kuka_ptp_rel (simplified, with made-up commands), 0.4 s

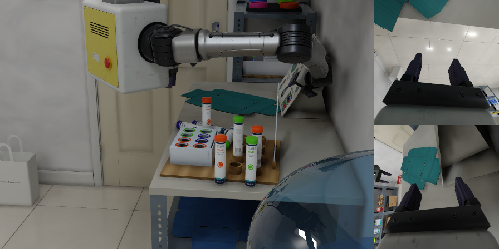R joints 100 49 -127 86 -3 33 116, 611 -230 1001, 28 82 -50, 70 -54 -48, 75. L joints 83 68 -104 137 79 -75 27, 322 265 941, -8 -9 -99, -67 -73 12, 60. Torso joints 357. Base. Camera -741 -1607 1528, 49 80 -34, 85 -52 0

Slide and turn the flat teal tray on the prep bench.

R: PTP_REL {A1 -0.22, A2 -0.57, A3 -0.03, A4 -1.67, A5 0.01, A6 0.19, A7 0.07}
